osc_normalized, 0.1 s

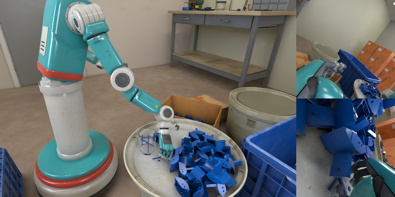R 213 -409 293, -22 10 -97, -34 -94 -2, 6, tips 11 19 72, 12 42 73, 4 28 49, -6 26 43, -14 26 39. L 337 94 516, -29 -96 2, -96 29 -2, 63, tips 10 8 81, 14 -69 82, 3 -70 83, -8 -70 80, -19 -69 68. Camera -160 -778 794, 56 70 -44, 78 -62 0

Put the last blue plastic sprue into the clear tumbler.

[0.000, 0.000, 0.000, 0.000, 0.000, 0.000, 0.84, -0.001, 0.016, -0.001, 0.000, -0.013, 0.002, 0.000, 0.000, 0.000, 0.000, 0.000, 0.000, 0.000, 0.000, 0.000, 0.000, 0.000, 0.000, 0.000, 0.000, 0.000, -1.00, 0.000, 0.000, 0.000, 0.000, 0.000, 0.000, 0.000, 0.000, 0.000, 0.000, 0.000, 0.000, 0.000, 0.000, 0.000]
